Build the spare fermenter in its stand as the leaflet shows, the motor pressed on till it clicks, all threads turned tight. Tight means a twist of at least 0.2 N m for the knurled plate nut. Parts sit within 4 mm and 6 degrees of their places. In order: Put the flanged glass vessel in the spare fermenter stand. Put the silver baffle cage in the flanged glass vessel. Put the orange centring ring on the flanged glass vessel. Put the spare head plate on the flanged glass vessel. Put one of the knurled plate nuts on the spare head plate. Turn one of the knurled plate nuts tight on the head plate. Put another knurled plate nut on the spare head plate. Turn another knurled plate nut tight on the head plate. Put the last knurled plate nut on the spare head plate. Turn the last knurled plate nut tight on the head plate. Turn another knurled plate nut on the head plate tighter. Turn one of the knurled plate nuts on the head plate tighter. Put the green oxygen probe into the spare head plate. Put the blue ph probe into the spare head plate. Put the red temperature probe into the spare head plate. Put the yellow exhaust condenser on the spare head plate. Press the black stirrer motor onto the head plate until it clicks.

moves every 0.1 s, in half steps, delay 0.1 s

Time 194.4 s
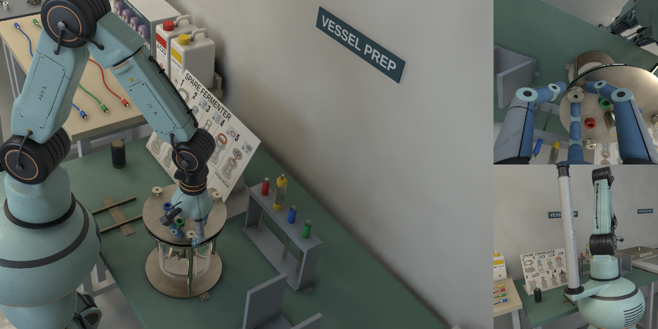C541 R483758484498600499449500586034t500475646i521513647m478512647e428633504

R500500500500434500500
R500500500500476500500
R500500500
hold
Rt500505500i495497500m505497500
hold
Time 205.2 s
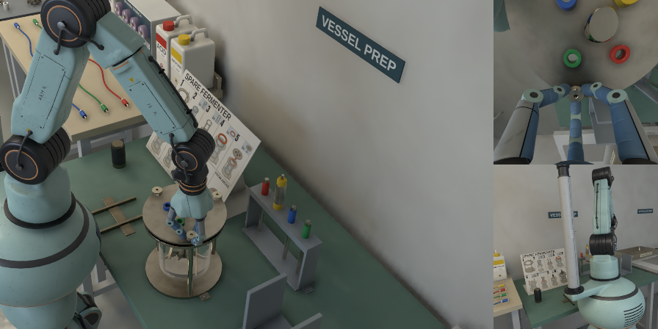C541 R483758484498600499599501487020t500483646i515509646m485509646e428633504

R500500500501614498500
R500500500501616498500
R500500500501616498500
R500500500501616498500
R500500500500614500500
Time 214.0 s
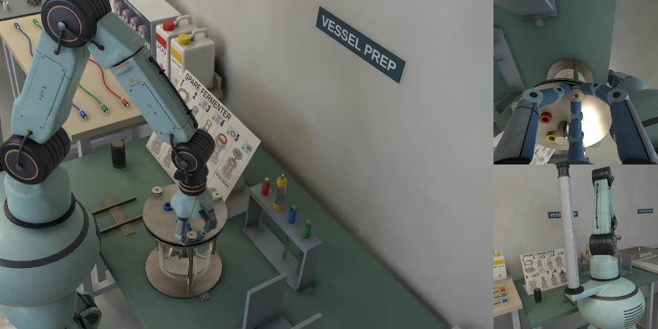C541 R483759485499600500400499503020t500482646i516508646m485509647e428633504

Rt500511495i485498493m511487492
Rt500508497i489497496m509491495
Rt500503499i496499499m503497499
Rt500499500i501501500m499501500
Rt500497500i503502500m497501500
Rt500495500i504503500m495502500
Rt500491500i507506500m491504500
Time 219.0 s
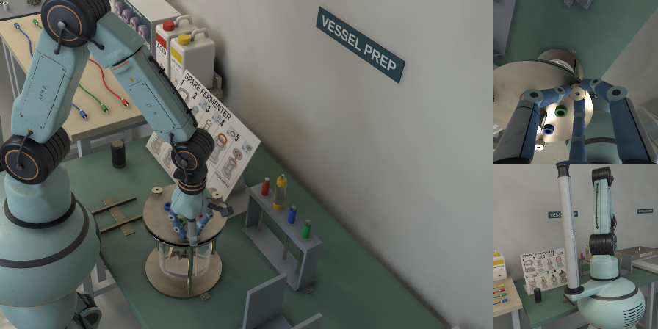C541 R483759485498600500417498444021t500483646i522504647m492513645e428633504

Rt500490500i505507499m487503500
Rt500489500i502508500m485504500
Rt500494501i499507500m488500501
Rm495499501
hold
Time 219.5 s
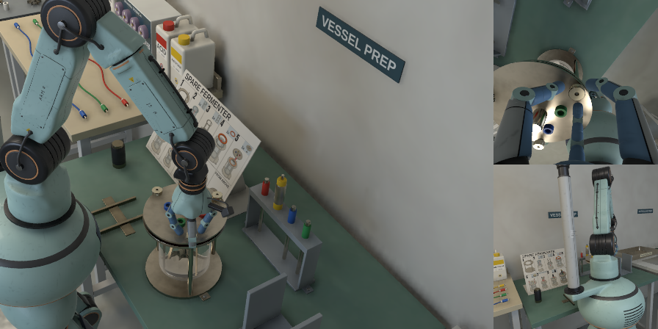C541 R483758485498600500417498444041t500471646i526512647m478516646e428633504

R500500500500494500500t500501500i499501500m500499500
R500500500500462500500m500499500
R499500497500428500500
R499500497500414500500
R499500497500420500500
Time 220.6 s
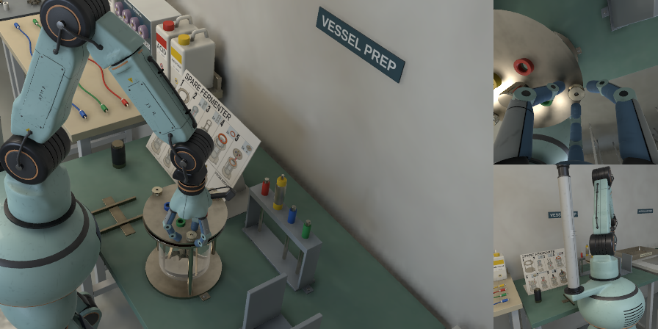C541 R483758485498600500471499404039t500473647i524514647m476514646e427632504

Rt500505500i496498500
Rt500505500i495497500m504498500
Rt500505500m504498500
Rt500505500i495497500m504498500
Ri500500499m504498500
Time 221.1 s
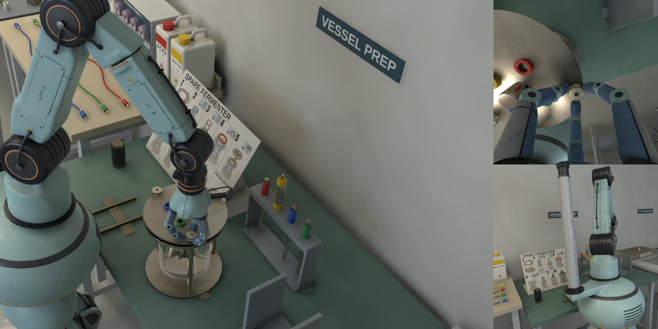C541 R483758485498600500471499404026t500480647i519511647m482511647e427632504

Rt500500499i500500499m504498500
Rt500500499m504497500
Rm504497500
Rt500508497i491495496m508495496
Rt500520490i477486486m522488485
Rt500530482i466480474m532482472
Rt500526485i470482479m529484477
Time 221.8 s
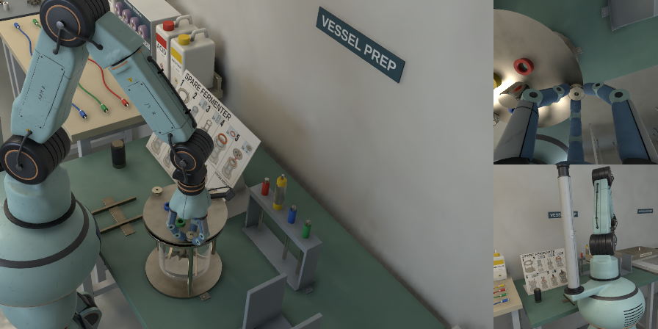C541 R483758485498600500471499404019t500482646i517511646m487507646e427632504

R502500501500504500500t500526484i469480477m530484476
R500500500500524500500t500528482i467477472m533483472
R499500502500546500500t500531479i464476467m536481467
R499500502500558500500t500532478i461476465m536480466
R501500503500560500500m534479466
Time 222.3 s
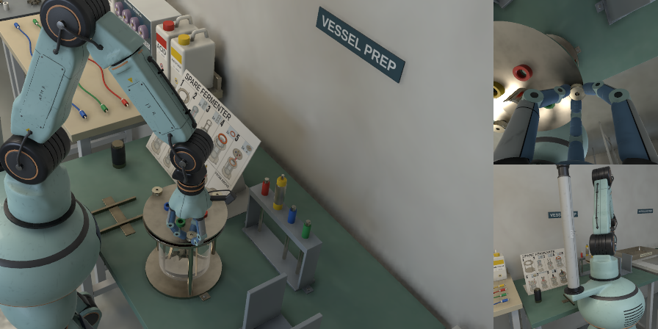C541 R482759485498600500454499411017t500484645i519509646m490507645e427632504

R504500501500560500500i458480465m531478468
R506500500500556500500i455483465m528476469
R507498498500536500500i453486464m526475470
Rt501531478i452487463m525472470
hold
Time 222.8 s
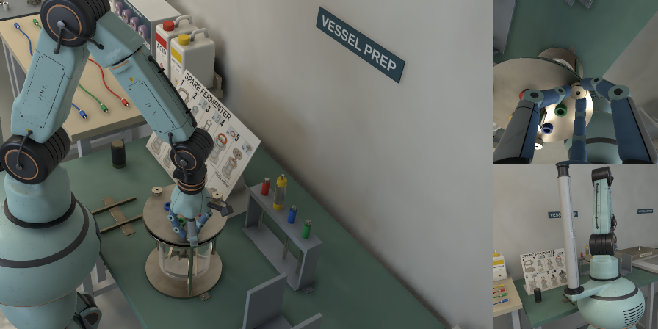C541 R482759486498600500418498443019t500485645i523503645m496512643e428633504

Rt501531479i452489465m524469470
Rt501524485i459488473m522476476
Rt500509496i485496494m508491494
Rt500499500i501500500m499500500
Rt500497500i503501500m498501500
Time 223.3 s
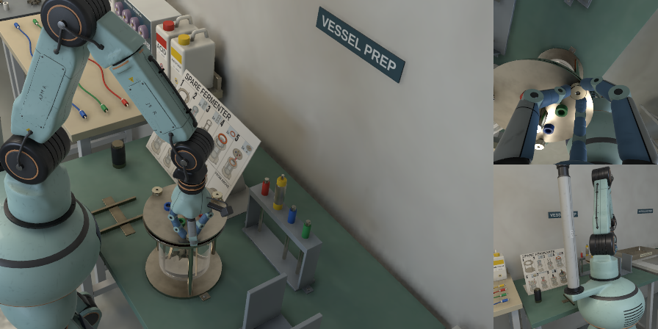C541 R483759486498600500417498444020t500484645i523503646m495513644e428633504

R501500498t500495500i504502500m497502500
Rt500491500i505507500m487503500
Rt500490501i501508501m483502501
Rt500494501i497507501m486500502
Rm493498502
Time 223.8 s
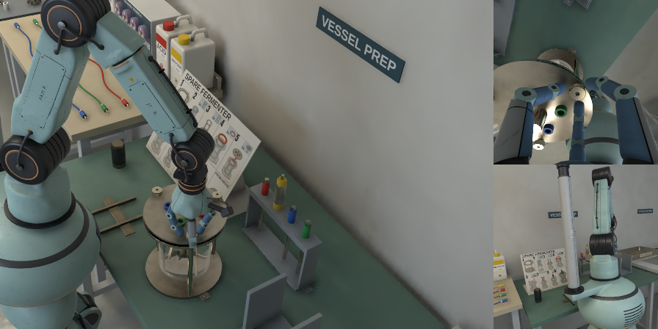C541 R483759485498600500417498444038t500473646i527510646m481516645e428633504

hold
Ri498501500
Rm500499500
hold
R500496500i499500500m501499500
R500478500500498500500t500504499i494497498m506496498
R500460500498488499500t500501500i499500500m501499500
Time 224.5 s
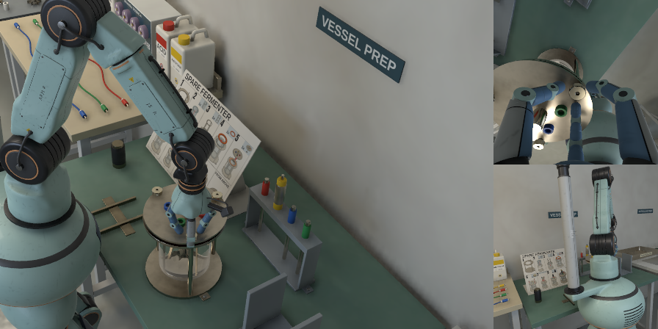C541 R483758485498600500417498444038t500473646i523513647m477514647e428632504

R501452504500452500500t500505498i493496497m506496497
R503454510500416500500t500499501i502501501m497501501
R506462513500400500500
R508468520499394502500t500498501
R510476525499392502500
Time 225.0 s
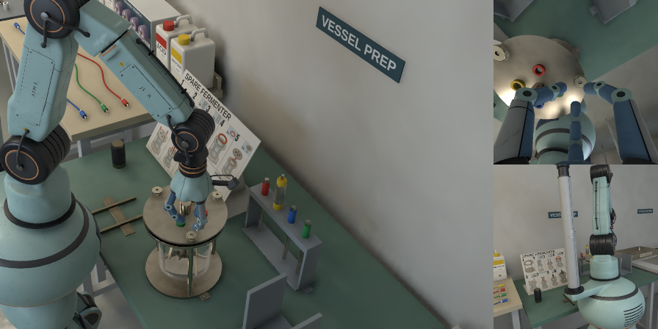C541 R483747487499600499458499409033t500475646i521512646m479512646e419630507

R512484525502394501500
R512490525502396501500
R512494527499392502500
R512496527499394502500
R512498527502394501500
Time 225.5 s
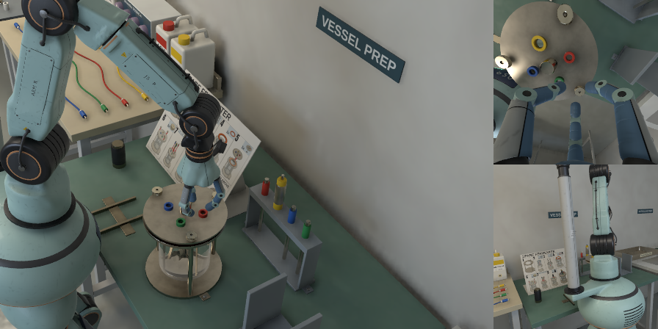C541 R486743494498600499556500417036t500474646i522513647m478512647e418630508

R510500525502394501500
R510500525500392500500
R512500525500392500500
R512500525500392500500
R510500525500394500500
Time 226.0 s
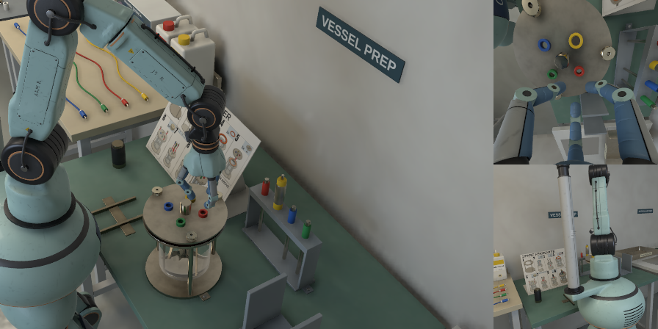C541 R489742501498600499600502504036t500474646i522513647m478512647e420630510

R510500525500394500500
R510500527499392502500
R510500527499394502500
R510502527500392500500
R510502525502392501500
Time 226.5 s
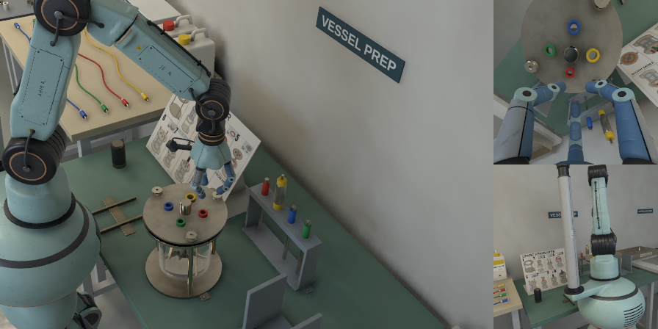C541 R492742508498600499550502587036t500474646i522513647m478512647e422631511

R512504525502394501500
R512510527500392500500
R512516527500394500500
R510520525500396500500
R508528520500394500500
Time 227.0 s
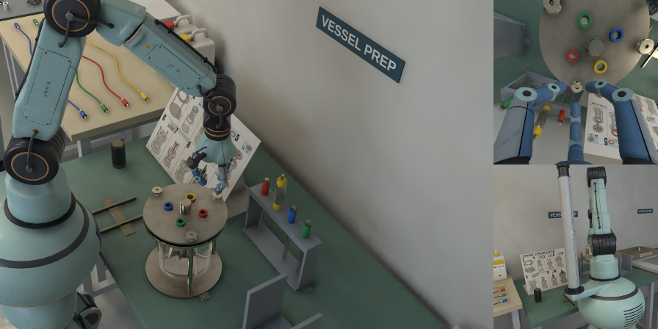C541 R495745515498600499451499587036t500474646i522513647m478512647e426632513

R507536515500396500500
R505538510501416498500
R502540505501440498500
R500538500500468500500
R500532500500490500500
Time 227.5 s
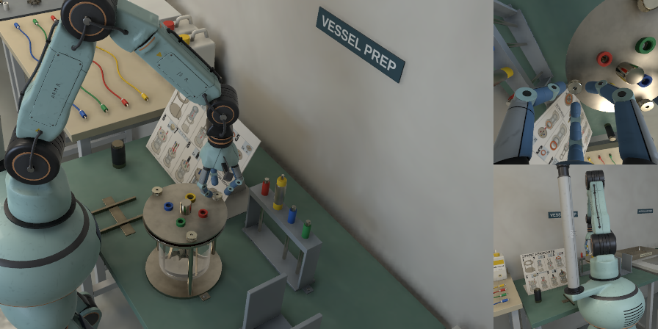C541 R497754519498600499402498522036t500474646i522513647m478512647e432635514

R500518500
hold
hold
hold
hold
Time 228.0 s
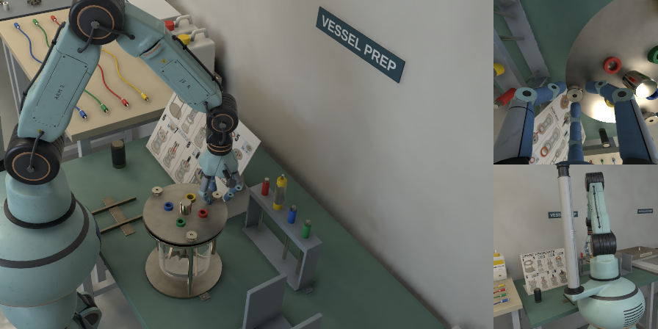C541 R497759519498600499402498517036t500474646i522513647m478512647e435636515

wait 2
R502500501t500505500i496497500m505498500
hold
R503500499i495497500m505498500
R501500498500508500500t500505500i495498500m505497500
R500500500500548500500t500505500i495498500m505497500
R500500500500592500500i495497500m502498500
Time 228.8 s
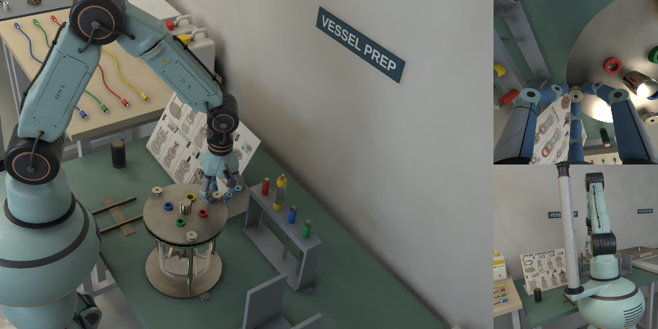C541 R497759519498600499402498520025t500480646i517510647m482510647e435636515

R500500500500612500500t500502499i497498498m503497498
R500500500500614500500t500505497i492496495m508494495
R500500500500614500500t500509495i487494492m513491492
R500500500500614500500t500511495i485494492m514491492
R500498500500616500500i486494493
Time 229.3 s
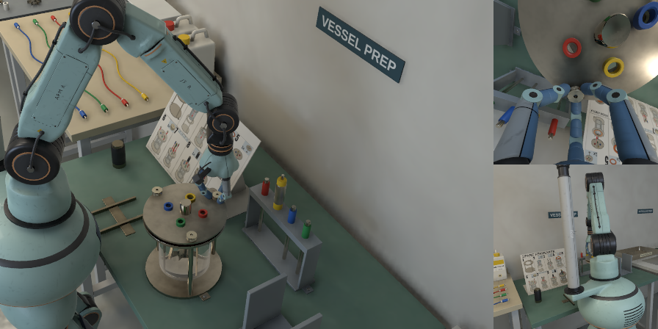C541 R497759519498600499464500593020t500482646i516508646m485510647e436636515

R500498500500616500500m513491493
R500498500501614498500t500509496
R500498500501614498500
R500498500500618500500
R500498500502618501500
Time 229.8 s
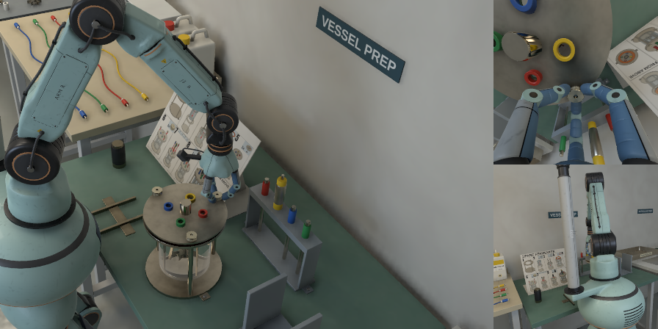C541 R497759519499600499566502575020t500482646i516508646m485510646e435636515

R500498500500616500500
R500498500500616500500
R500498500500614500500i486495493
R500498500501614498500
R500498500501614498500
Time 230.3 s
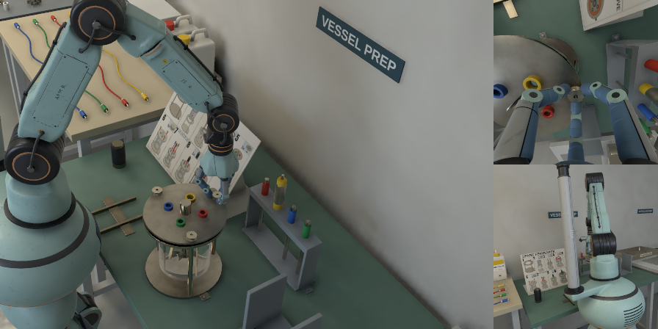C541 R497759519498600499596502473020t500482646i516508646m485510646e436636515

R500498500500616500500
R500498500500618500500
R500498500500616500500t500508497i487497495m510491494
R500498500501616498500t500509496i486496494m512490493
R500498500501618498500m511489493
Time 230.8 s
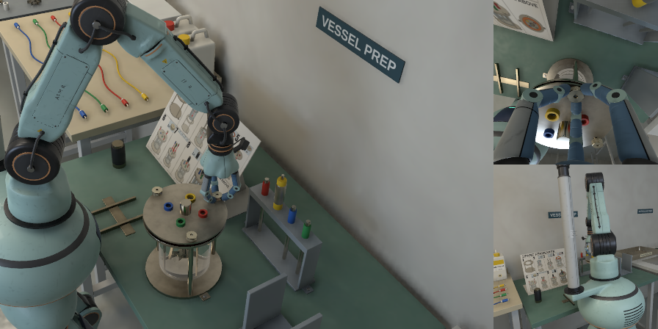C541 R497759519498600499521500402020t500482646i516508646m485510646e436636515

R498498499500616500500i484499493m510485492
R498498499500618500500t500508496i486500495m507486494
R498500499500616500500t500507497i487502496m506486495
R499500502500608500500t500509496i487501495m505483494
R499500502500568500500t500508497i488501496m505486495
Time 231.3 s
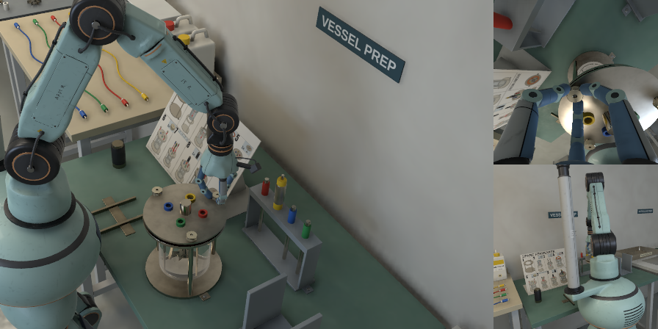C541 R497758519498600499422498438020t500481646i515507646m486511646e435636515

R501500503500524500500t500509496i489497495m506485494
Rt500510495i487495493m511490493
Ri486494492m512491493
Rt500508497i489495495m509493495
Rt500502499i496499499m503497499
Rt500499500i501501500m499500500
Rt500497500i502502500m497501500
Rt500495500i504503500m495502500
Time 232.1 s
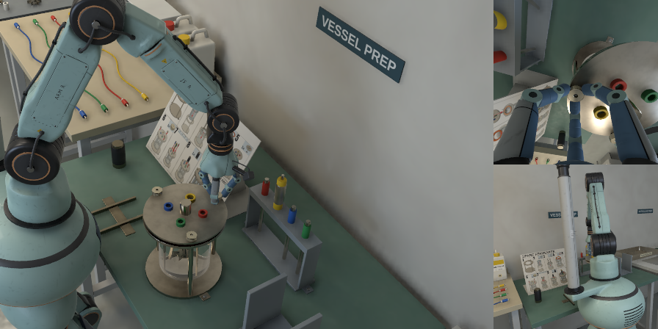C541 R497758519498600499407498463021t500481646i516510647m483508647e436636515

Rt500491500i508504500m492505500
Rt500493500m494505500
Rt500496500i505501500m497504500
R500500500500492500500
R498500499500452500500
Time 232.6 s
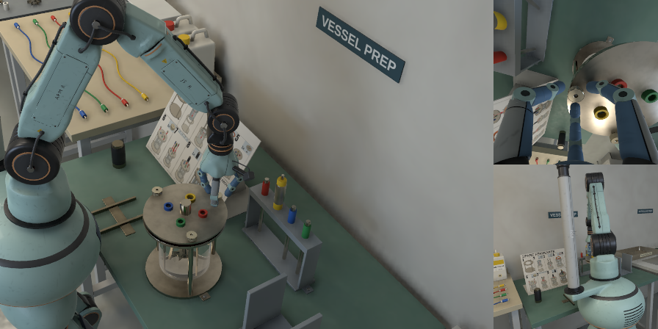C541 R497759519498600499407498463039t500472646i523514647m476513647e436636515

R498500499500410500500
R498500499500392500500
R498500499500388500500
R498500499500386500500
R498500499500394500500
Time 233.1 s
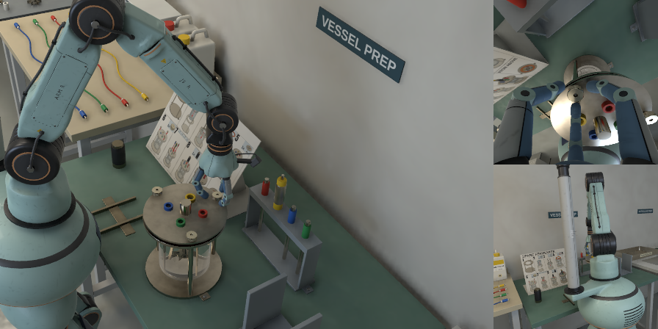C541 R497759519498600499460499408039t500472646i524514647m476514647e435636515

R498500499500436500500
R500500500500478500500
R500500500
hold
Rt500504500i495497500m504498500
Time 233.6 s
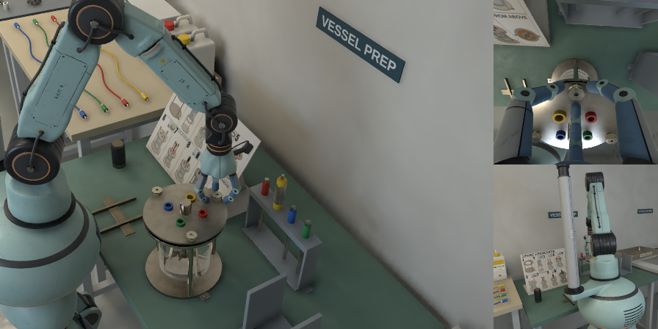C541 R497759519498600499510500401039t500472646i524514647m476514647e435636515

hold
Rt500504500m504498500
Rt500504500i495497500m504497500
Rt500504500i495497500m504497500
Rt500504500i495497500m504497500
